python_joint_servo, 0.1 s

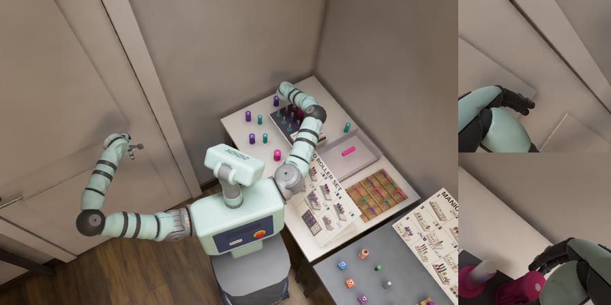R joints 90 67 -109 66 -129 93 -89, 548 -525 92, -3 0 -100, -12 -99 1, 45, tips 13 11 105, 18 67 105, 4 68 105. L joints 11 128 14 115 128 -66 56, 441 331 374, 0 0 -100, -100 0 0, 81, tips 13 10 103, 18 -89 104, 3 -90 105. Torso joints 237. Base. Camera -431 72 1617, 49 -9 -87, -32 -95 -8
right.servo_j([1.575, 1.176, -1.906, 1.151, -2.260, 1.626, -1.558])
right.gripper.move(0.045)
right.move_thumb(0.013, 0.011, 0.105)
right.move_index(0.018, 0.067, 0.105)
right.move_middle(0.004, 0.068, 0.105)
left.servo_j([0.200, 2.239, 0.236, 2.005, 2.227, -1.160, 0.978])
left.gripper.move(0.081)
left.move_thumb(0.013, 0.010, 0.103)
left.move_index(0.018, -0.089, 0.104)
left.move_middle(0.003, -0.090, 0.105)
torso.move(0.237)
base.move(0.000, 0.000, 0.000)

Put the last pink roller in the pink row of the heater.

right.servo_j([1.666, 1.216, -1.932, 1.194, -2.266, 1.712, -1.603])
right.move_thumb(0.013, 0.010, 0.105)
right.move_index(0.018, 0.069, 0.105)
right.move_middle(0.004, 0.069, 0.105)
left.servo_j([0.206, 2.236, 0.233, 2.007, 2.226, -1.164, 0.980])
